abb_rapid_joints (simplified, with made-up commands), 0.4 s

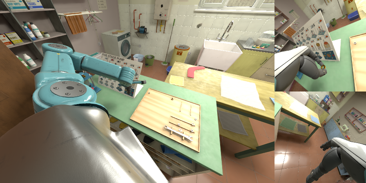R joints 94 102 -82 129 -110 69 -135, 371 -450 1142, 0 0 -100, 97 -24 0, 96, tips 15 -12 123, 21 106 124, 4 106 125. L joints 67 93 -84 138 42 -93 119, 309 459 1021, 0 0 -100, -36 -93 0, 5, tips 16 -32 124, 16 -59 125, 7 -45 63. Torso joints 399. Base. Head 53 45. Camera 89 65 1459, 43 57 -70, 80 -60 0
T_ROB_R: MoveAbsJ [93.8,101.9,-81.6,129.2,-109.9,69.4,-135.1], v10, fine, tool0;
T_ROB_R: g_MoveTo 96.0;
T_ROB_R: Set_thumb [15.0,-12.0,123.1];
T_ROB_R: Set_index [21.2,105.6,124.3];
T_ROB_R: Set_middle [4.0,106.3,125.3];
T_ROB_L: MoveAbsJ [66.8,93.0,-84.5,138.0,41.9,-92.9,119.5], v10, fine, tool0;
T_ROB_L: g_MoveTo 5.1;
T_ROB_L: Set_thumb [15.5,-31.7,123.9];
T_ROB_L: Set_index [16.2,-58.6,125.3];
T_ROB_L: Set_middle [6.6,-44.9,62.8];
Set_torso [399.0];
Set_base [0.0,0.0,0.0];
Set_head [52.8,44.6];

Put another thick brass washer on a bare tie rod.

T_ROB_R: MoveAbsJ [93.8,101.9,-81.6,129.2,-110.0,69.4,-135.1], v10, fine, tool0;
T_ROB_L: MoveAbsJ [71.6,110.3,-89.0,134.4,45.3,-83.2,113.1], v300, fine, tool0;
T_ROB_L: g_MoveTo 0.0;
T_ROB_L: Set_thumb [16.9,-40.7,121.7];
T_ROB_L: Set_index [17.4,-49.7,122.5];
T_ROB_L: Set_middle [6.6,-44.9,62.7];
Set_base [-0.1,0.1,0.0];
